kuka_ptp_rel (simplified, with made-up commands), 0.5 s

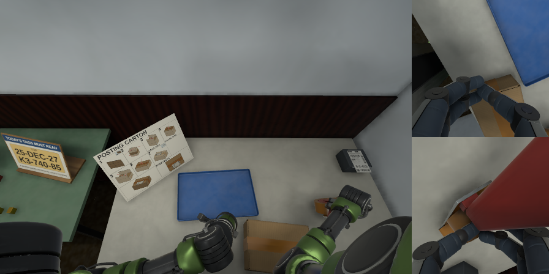R joints 51 -1 90 -27 -65 -102, 347 -575 121, 28 0 -96, 44 89 13, 3, tips 0 -9 142, 12 19 147, -12 4 141. L joints -73 -18 131 -26 -82 -140, 213 -55 273, 0 0 -100, 87 -50 0, 0, tips 0 4 144, 12 -4 146, -12 -4 146. Torso joints 783. Base. Head 0 55. Camera 103 0 1018, 57 0 -82, 0 -100 0

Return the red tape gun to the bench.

R: PTP_REL {A1 0.69, A2 -0.23, A3 -0.12, A4 -1.14, A5 -0.61, A6 -0.27}
R: GRIP(0.0)
R: SET_thumb({thumb_x 0.0, thumb_y 1.8, thumb_z -1.5})
R: SET_index({index_x 0.0, index_y 1.7, index_z 0.0})
R: SET_middle({middle_x 0.0, middle_y 3.1, middle_z 0.8})
